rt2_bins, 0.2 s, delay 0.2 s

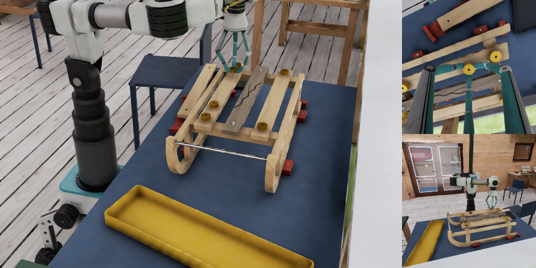R 542 43 205, 1 1 -100, 80 60 1, 24, tips 0 -19 198, 16 10 199, -16 8 199. Base. Camera 794 -1445 907, -20 82 -54, 97 24 1

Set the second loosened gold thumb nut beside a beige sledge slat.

0 128 128 127 128 128 128 242 128 128 128 128 128 128 128 128 128 128 128 128
